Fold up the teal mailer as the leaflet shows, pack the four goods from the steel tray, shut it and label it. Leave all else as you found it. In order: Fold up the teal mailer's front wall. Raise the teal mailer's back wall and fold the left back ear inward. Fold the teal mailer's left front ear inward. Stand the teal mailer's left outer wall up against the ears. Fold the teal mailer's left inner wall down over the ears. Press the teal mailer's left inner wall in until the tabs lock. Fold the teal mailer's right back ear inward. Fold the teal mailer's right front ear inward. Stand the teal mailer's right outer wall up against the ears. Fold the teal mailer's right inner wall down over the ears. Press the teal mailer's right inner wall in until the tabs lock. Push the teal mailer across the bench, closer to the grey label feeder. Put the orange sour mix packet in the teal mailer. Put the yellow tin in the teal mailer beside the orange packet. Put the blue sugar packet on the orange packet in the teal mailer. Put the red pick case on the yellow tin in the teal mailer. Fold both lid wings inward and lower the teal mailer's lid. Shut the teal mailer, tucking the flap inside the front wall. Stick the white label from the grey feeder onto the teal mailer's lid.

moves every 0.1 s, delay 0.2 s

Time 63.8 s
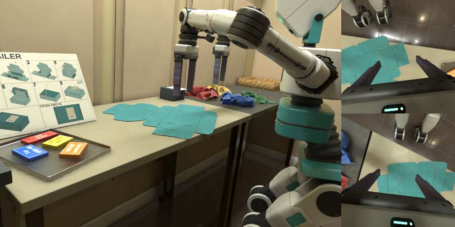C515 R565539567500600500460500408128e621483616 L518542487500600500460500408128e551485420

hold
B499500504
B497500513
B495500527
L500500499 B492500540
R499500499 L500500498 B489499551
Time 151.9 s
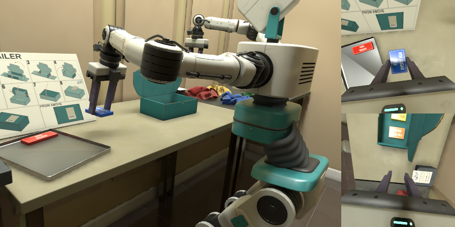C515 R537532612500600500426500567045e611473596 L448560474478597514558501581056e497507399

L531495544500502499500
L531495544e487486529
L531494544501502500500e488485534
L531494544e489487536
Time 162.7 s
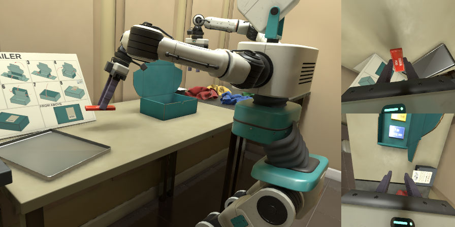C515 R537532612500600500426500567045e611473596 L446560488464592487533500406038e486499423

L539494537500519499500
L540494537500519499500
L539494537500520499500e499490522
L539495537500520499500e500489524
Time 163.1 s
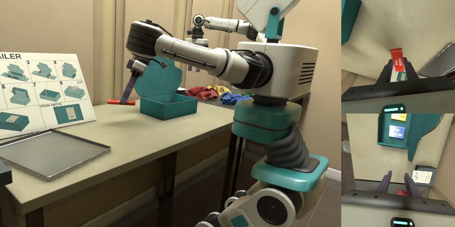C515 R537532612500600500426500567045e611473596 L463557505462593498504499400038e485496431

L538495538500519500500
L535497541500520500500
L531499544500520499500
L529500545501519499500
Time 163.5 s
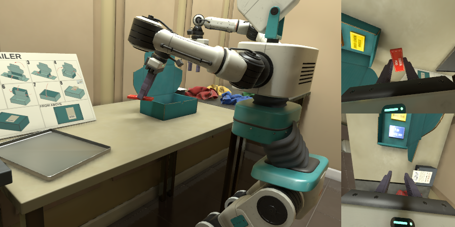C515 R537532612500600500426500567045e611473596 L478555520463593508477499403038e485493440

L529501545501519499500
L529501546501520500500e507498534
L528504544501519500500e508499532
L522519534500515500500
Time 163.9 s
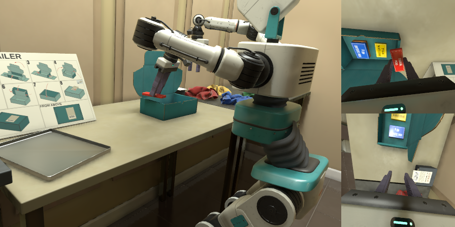C515 R537532612500600500426500567045e611473596 L492555543468593520446499416038e487491460

L513534524500510500500
L505540513501505500500
L500537504
L499528500
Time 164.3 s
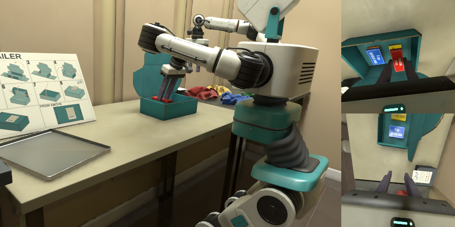C515 R537532612500600500426500567045e611473596 L498568555472593524433499426038e488497470

L499518500500500500511
L500509500
hold
hold
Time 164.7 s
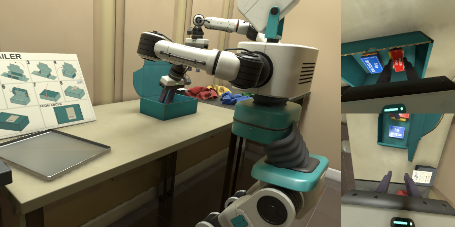C515 R537532612499600500426500567045e611473596 L498576555472593525433499426038e487501470

hold
hold
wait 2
R485493495501500501506 L501485498
R470486490 L503469495500500500503
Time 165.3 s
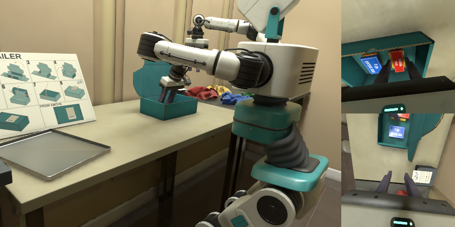C515 R537532612500600500426500567045e611473596 L498577555472593525433499426049e487502470

R464483487502500501500 L503457490501498499500
R467485489502500502500 L501454484500493498500
R480491494 L493459474500482495500
R493498498 L486466465501471492500e498483475
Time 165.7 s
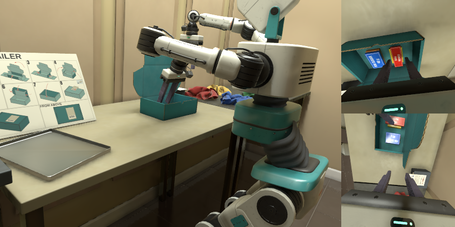C515 R525526607498600502426497567051e597473588 L499562552472593525435501424049e487494466

L479470463501466490500e498486473
L474471466500465490500e499489476
L467470475500465490500
L462469484501465491500
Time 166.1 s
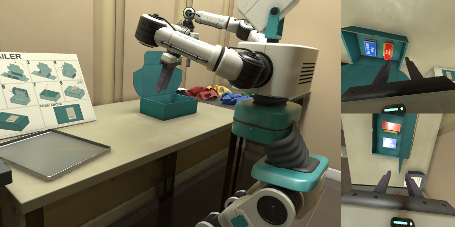C515 R522525606497600502426496567051e595474586 L492547537475596515473508404052e487488454

L460469490501466491500
L460471495500466491500
L466476508500467491500
L473482522501468492500
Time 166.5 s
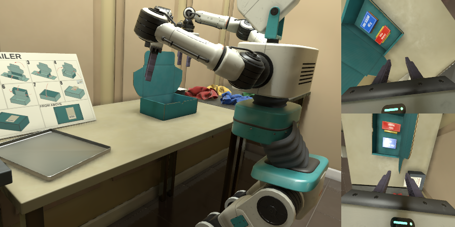C515 R522525606497600502426496567051e595473587 L476533530485599506527510404052e488484454

R500500501 L481487530500472494500
L487492532500476495500
L493497523501485498500
L497500510501495500500
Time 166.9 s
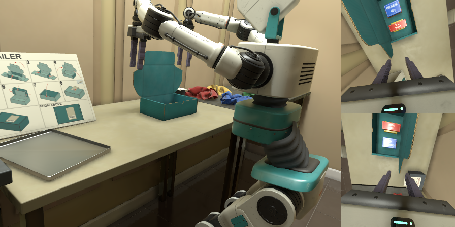C515 R522525606497600503426496567051e595474586 L465525539497600502568504426052e495482474

hold
L500500501500500501500
hold
R500501500 L500501501
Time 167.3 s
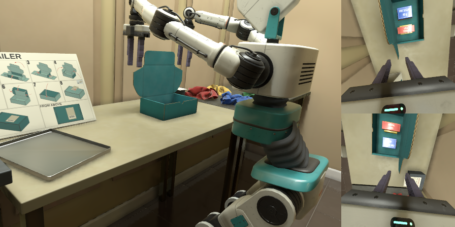C515 R522525606497600503426496567051e595474586 L464525543498600502574503433052e496482478

R497509498 L502510502
R494520497500499500500e498503501 L505521505
R493527496e498505503 L505527506
R494526496500500500496 L504526506500499500496
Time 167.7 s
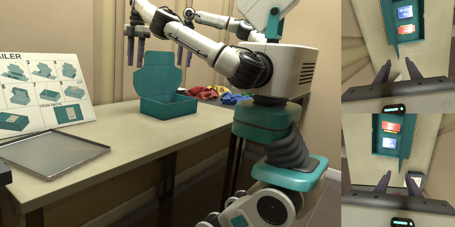C515 R521528606497600502426496567051e595474587 L465528544497600502574503433052e495484477

R496518497 L503517504
R499507499500500500496 L501507501500500500496
L500501500
R500499500500500500496 L500500500500500500496
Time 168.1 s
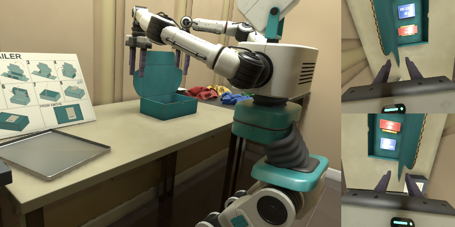C515 R519537604497600502426496567047e594477588 L466537546497600502575503434052e493487476

L500500500500500500496
R500500500500500500496 L500500500
L500499500500500500496
R500500500500500500496 L500499500500500500496
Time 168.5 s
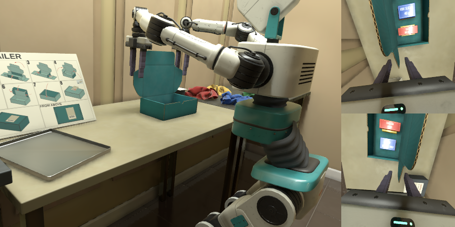C515 R519537604497600502426496567039e594477588 L466537546497600502575503434048e493488476

R500500500
R500500500500500500496 L500500500500500500496
hold
R500500500500500500496 L500500500500500500496
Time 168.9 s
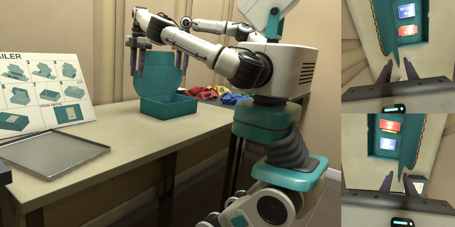C515 R519537604497600502426496567031e594477588 L466537546497600502575503434036e493487476

hold
R500500500500500500496 L500500500500500500496
hold
R500500500500500500496 L500500500500500500496
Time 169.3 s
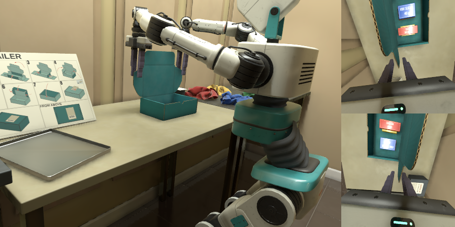C515 R519537604497600502426496567023e594477588 L466537546497600502575503434028e493487476

hold
R500500500500500500496 L500500500500500500496
hold
R500500500500500500496 L500500500500500500496
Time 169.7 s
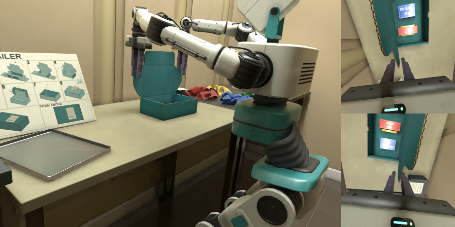C515 R519537604497600502426496567015e594477588 L466537546497600502575503434020e493487476

hold
R500500500500500500497 L500501500500500500496
hold
R500500500500500500497 L500500500500500500497
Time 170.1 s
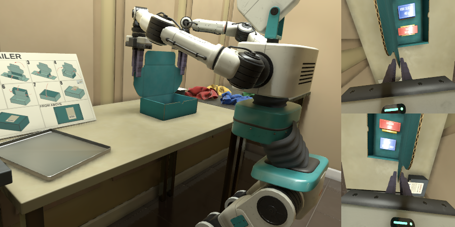C515 R519537604497600502426496567007e594477588 L466537546497600502575503434012e493487476

hold
L500500500500500500497
hold
R500500500500500500497 L500500500500500500497
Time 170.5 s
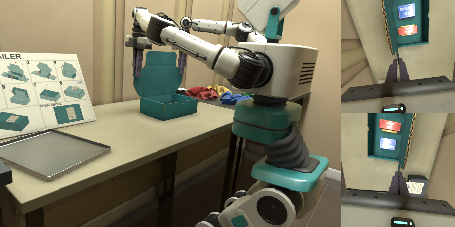C515 R519537604497600502426496567002e594477588 L466537546497600502575503434008e493487476

hold
hold
R502500498501507501505 L503500498501493500505
R505500494501516502500 L507500495502485500500
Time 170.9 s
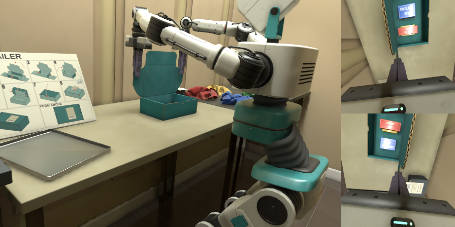C515 R519537604497600502426497567001e594477588 L466537546497600502575503434002e493487476

R507501491501525503500 L510501493503476501500
R507501488500531503500 L513501493503469500500e495494482
R507501486500534504500 L515501494504467500500
R506502484500534505500e515482496 L516502495505466500500
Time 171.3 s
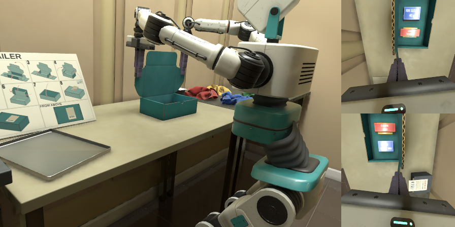C515 R522537601495600505447493585002e600472590 L469537543495600504590507457002e491486469

R505503482501534506500 L518503495507465501500
R504504481501534508500 L518504496508466501500
R504505481500534508500e513489497 L518504498508466501500
R501505482500534508500e508492496 L518505500508466500500
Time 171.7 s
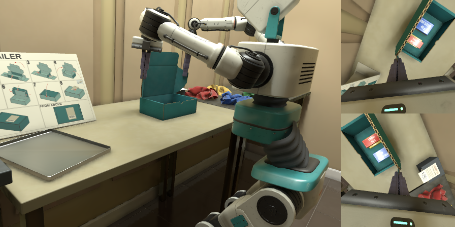C515 R524538595489599510497490599002e608464588 L476538541489599509599510508002e489484460

R500506482499534509500 L517506502509466500500
R499506482498533510500e503492494 L517506502510467499500
R499508483498530512500e505492495 L517508501512469499500
R500511484500527514500e507490493 L516510500514473501500
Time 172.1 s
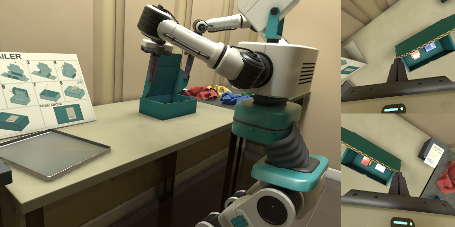C515 R525541587481597517548494588002e611460585 L484541541482597516582506557002e489482456

R504514486504518515500e509494497 L513514497514482505500
R507517489507508514500e509499503 L510516494513492508500
R509519491510502512500e504503505 L508518492512498511500
R509520493511500512500e497504503 L507520492511500512500
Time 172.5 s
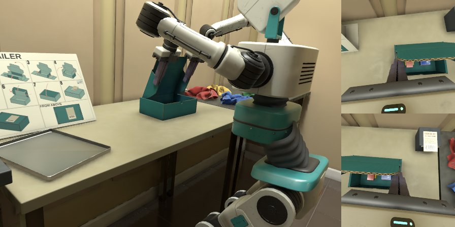C515 R526545581466589530573505568002e615456583 L490545541467590530559495580002e488482449

R507522494511499512500e487503497 L506521493511500513500
R506522495511500512526 L505521494511500513500
R504516496506500507500 L503515496507500507500
R501508498500500501500 L501507499501500501500
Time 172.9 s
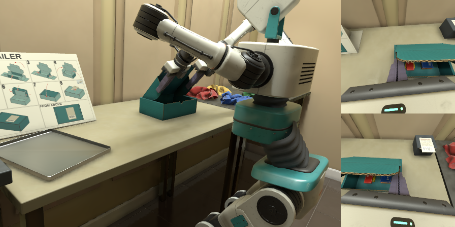C515 R529552578448571547572507569002e609457581 L494553538449572547561493579002e487486447

R500503501498500499500
hold
R500500501
hold
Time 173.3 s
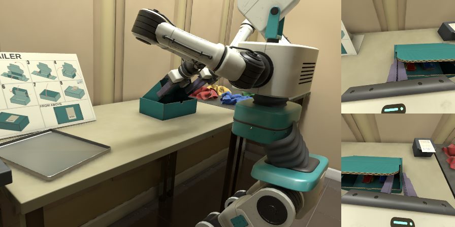C515 R530556577444567549571509570028e607458581 L494555538445567550562492578002e486487448

hold
hold
R510490492498498493500 L500503500498500498490
R520480484496496487500
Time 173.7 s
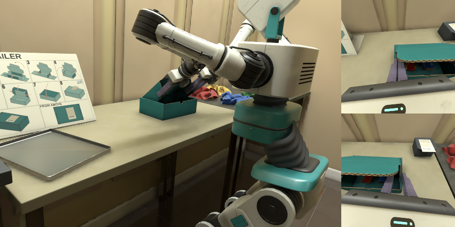C515 R530555577445568548571509570028e608458581 L494555538445567550562492578002e486487448

R524481482494496487500
R524488487493497488500
R526491502495498492500e533505517
R526490518498499497472e540516528
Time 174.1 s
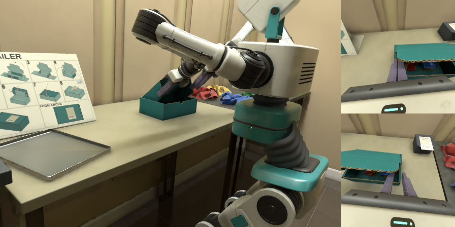C515 R539549571454579541569502573028e620452581 L494555538445567550562492578002e486487448

R516481527498500498500e538516524
R501469528497500496500
R486461524496500495500
R477460519496500495500
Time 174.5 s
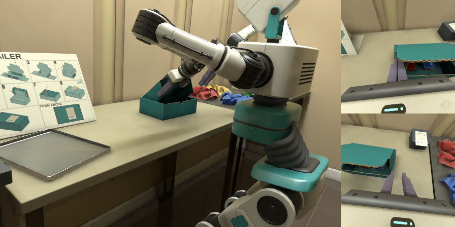C515 R547541579459583537568501574009e636458590 L494555538445567550562492578002e486487447

R471465507495500494500
R467471492495500494500
R466482475495500495500
R468494463496500495500
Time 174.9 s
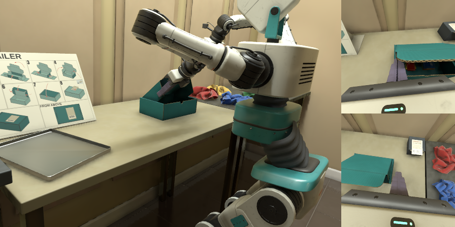C515 R536525584466589530568500574000e627457588 L494555538445567550562492578002e486487448

R473504458496500496500e460494477
R481511458496500497500
R496519466
R508525476 L500503500499499498526
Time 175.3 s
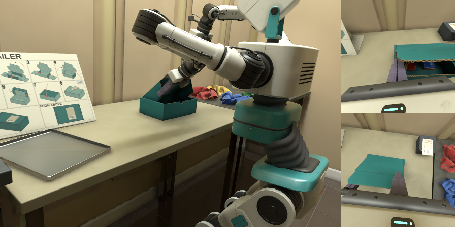C515 R524523567474593524568500574000e610455578 L494555538445567550562492578002e486487448

R508517488
R504507496
hold
hold
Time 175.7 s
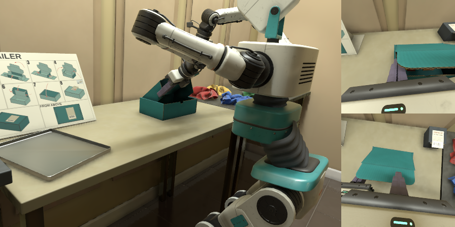C515 R526531559474594524567500574000e609454577 L494556537445567550561492579016e486488448

R500500500 L500499500
L501498498498501500500
L507489491493503498500
R500500500 L514481482488506495500
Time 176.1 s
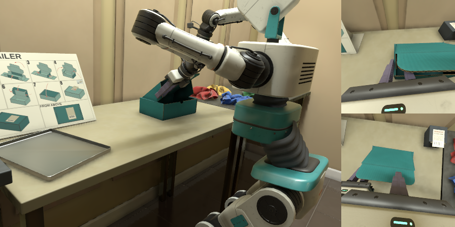C515 R526531559474594523567500574000e609454577 L494556537446568549561492579028e486487448

L517482477487506493500e508481480
L513488476489504493500
L495490472493502496500
R501502499 L476491470497501497540
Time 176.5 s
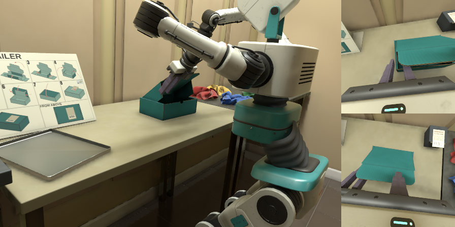C515 R526531559474594523567500574000e609454577 L500549530455579541567499574028e489480440

R504509492 L465496489497500490540
R508518486 L463503514496501482540
R510528484 L470508533495501477540e494506519
R511535484 L481509542495501476540
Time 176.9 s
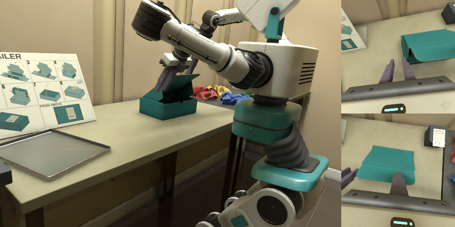C515 R527533556474594523567500574000e609454577 L490546522467587537568495574028e489487426

R509540486 L498508547495502476540
R506541488e484504493 L513509549496502476540
R503536491 L519509550496501477525
R502528494 L518508545496501480500
